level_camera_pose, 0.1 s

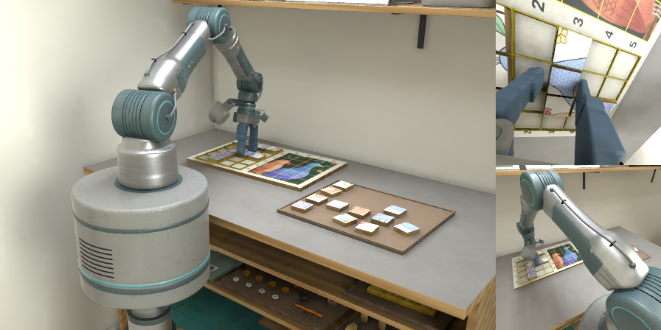R -24 611 1920, -12 98 -16, -60 -20 -77, 56. Base. Camera 652, 0 33 94, 100 0 0
R494653730488598484440480423056 B500500500

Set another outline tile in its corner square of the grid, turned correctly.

R496648727
